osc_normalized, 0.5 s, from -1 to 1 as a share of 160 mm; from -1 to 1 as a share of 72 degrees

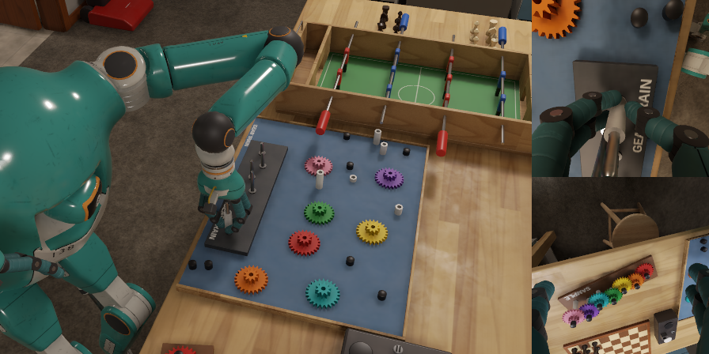R 333 -250 251, 16 23 -96, -17 96 20, 126, tips 0 -75 146, 12 74 147, -12 74 147. L 371 174 54, 5 3 -100, -96 -28 -6, 5, tips 0 12 145, 12 -7 146, -12 -13 146. Base. Camera 855 -462 952, -38 61 -70, 85 53 0

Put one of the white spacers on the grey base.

[0.000, 0.000, 0.000, 0.000, 0.000, 0.000, -1.00, 0.000, 0.000, 0.000, 0.000, 0.000, 0.000, 0.000, 0.000, 0.000, 0.000, 0.000, 0.000, 0.000, 0.000, 0.000, 0.78, 0.000, 0.042, 0.002, 0.000, -0.032, 0.000, 0.000, -0.051, 0.004, 0.000, 0.000, 0.000]
